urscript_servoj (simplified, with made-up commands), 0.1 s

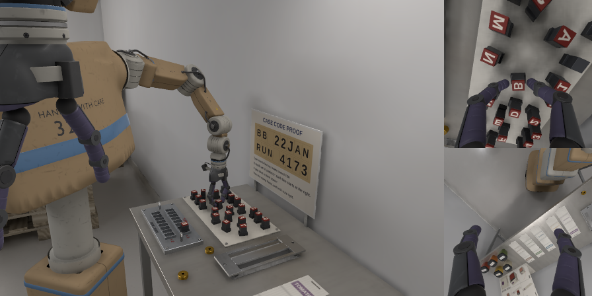R joints 160 36 -146 104 -77 48 46, 338 -371 481, 0 0 -100, 0 100 0, 126, tips 0 -74 146, 0 74 147. L joints 67 73 -119 90 -39 -6 -9, 241 521 32, 0 0 -100, 41 91 0, 30, tips 0 24 146, 0 -23 146. Torso joints 703. Base. Camera 580 -618 630, -26 92 -30, 96 28 0
right: servoj([2.7971, 0.6280, -2.5439, 1.8161, -1.3358, 0.8420, 0.8104])
right: rq_move(0)
right: set_thumb([0.000, -0.074, 0.146])
right: set_index([0.000, 0.074, 0.147])
left: servoj([1.1725, 1.2668, -2.0772, 1.5622, -0.6777, -0.1109, -0.1513])
left: rq_move(194)
left: set_thumb([0.000, 0.024, 0.146])
left: set_index([0.000, -0.023, 0.146])
set_torso([0.703])
set_base([0.000, 0.000, 0.0000])

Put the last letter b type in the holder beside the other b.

left: rq_move(214)
left: set_thumb([0.000, 0.019, 0.146])
left: set_index([0.000, -0.018, 0.146])
